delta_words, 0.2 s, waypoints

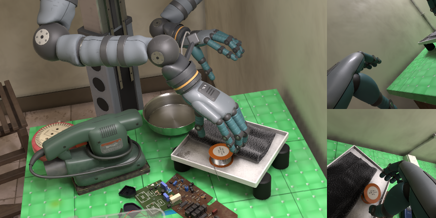R 49 722 879, 0 100 0, 90 0 -44, 68, tips 15 5 124, 21 88 125, 4 89 125, -12 89 122, -27 91 109. L 83 771 1227, 60 66 -46, -52 75 40, 96, tips 15 12 123, 21 -106 124, 4 -106 125, -13 -107 122, -28 -104 102. Camera 841, -6 59 81, 100 10 0

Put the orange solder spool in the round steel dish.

R left 1 down 15 near 1t500500500i500499500m500500500r500500500l500500500 L right 0
